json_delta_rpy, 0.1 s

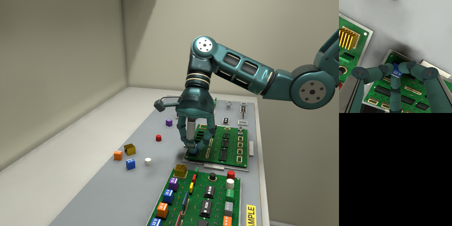R 504 -65 51, 1 0 -100, -28 -96 0, 12, tips 0 -13 151, 13 7 152, -13 7 152. Base. Camera 560 524 388, 1 -92 -38, -100 -1 0

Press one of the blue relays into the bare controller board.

{"arm": {"position": {"x": -1.2, "y": -0.3, "z": 0.0}, "grip": 0.00, "index": {"index_x": 0.0, "index_y": 0.0, "index_z": 1.0}, "middle": {"middle_x": 0.0, "middle_y": 0.0, "middle_z": 1.0}}}
